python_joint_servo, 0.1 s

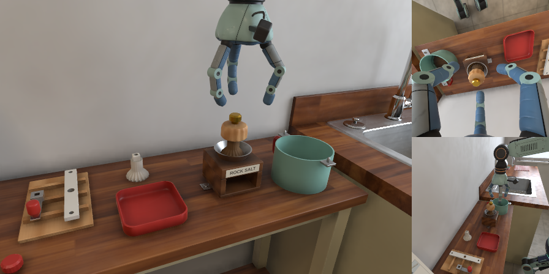R joints 3 0 92 0 78 -44, 410 -21 231, -1 0 -100, 76 65 -1, 75, tips 0 -52 147, 37 21 147, -37 21 147. Torso joints 196. Base. Camera -8 287 381, 79 -45 -42, -49 -87 3
arm.servo_j([0.052, -0.001, 1.612, 0.007, 1.355, -0.762])
arm.gripper.move(0.075)
arm.move_thumb(0.000, -0.052, 0.147)
arm.move_index(0.037, 0.021, 0.147)
arm.move_middle(-0.037, 0.021, 0.147)
torso.move(0.196)
base.move(0.000, 0.000, 0.000)

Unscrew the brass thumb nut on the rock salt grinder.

arm.servo_j([0.069, 0.036, 1.557, 0.005, 1.369, -0.571])
arm.gripper.move(0.055)
arm.move_thumb(0.000, -0.042, 0.147)
arm.move_index(0.026, 0.015, 0.147)
arm.move_middle(-0.026, 0.015, 0.147)
